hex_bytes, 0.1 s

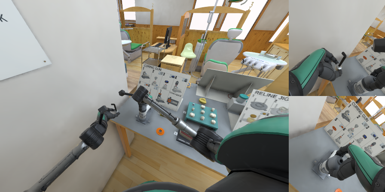R -9 473 442, 0 100 1, 23 -1 97, 43, tips 20 16 125, 23 75 125, 5 74 125, -10 42 57, -22 41 52. L -163 433 360, 50 57 65, 79 1 -62, 9, tips 15 -31 124, 15 -65 125, 7 -45 65, -10 -42 58, -22 -41 53. Base. Head -20 40. Camera 612, 0 65 76, 100 0 0

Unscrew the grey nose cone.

8047F68028027FC5DBB398008008008008008008008008007F58127F3800800800800800800800800800FFF800800800800800800800800800800800800800800800800800800800800
